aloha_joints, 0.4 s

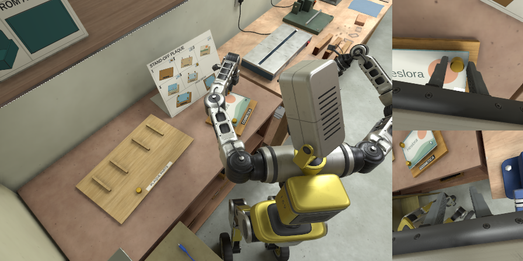R joints 89 55 -67 84 -66 88 -8, 501 -229 209, 10 58 -81, 67 -64 -37, 43. L joints 88 12 -82 40 83 -93 -106, 610 151 61, 0 0 -100, 73 -68 0, 35. Torso joints 391. Base. Camera -334 401 1030, 58 -5 -81, -8 -100 0
[1.533, 0.218, -1.437, 0.707, 1.449, -1.621, -1.841, 0.32, 1.555, 0.966, -1.165, 1.468, -1.145, 1.543, -0.134, 0.39, 0.391, 0.000, 0.000, 0.000]

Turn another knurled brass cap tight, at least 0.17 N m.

[1.513, 0.212, -1.375, 0.704, 1.390, -1.645, -0.929, 0.32, 1.555, 0.966, -1.165, 1.468, -1.145, 1.543, -0.134, 0.39, 0.391, 0.000, 0.000, 0.000]
